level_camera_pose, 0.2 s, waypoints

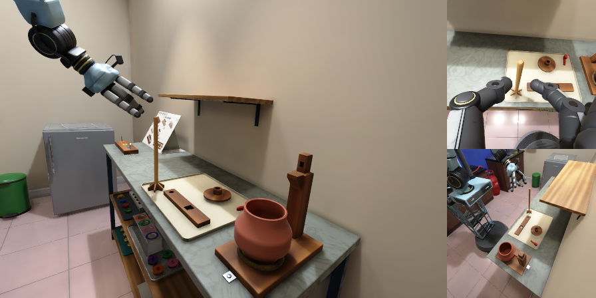R -311 43 730, 63 65 42, 59 -5 -81, 30, tips 0 -28 176, 30 124 157, 0 25 178, -30 123 159. Camera 377, 2 23 97, 100 -7 0
R422511432563565542559495419030t500500500i500500500m500500500r500500500

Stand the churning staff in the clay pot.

R427516437563566541558495418030i500500501m500501500r500502498
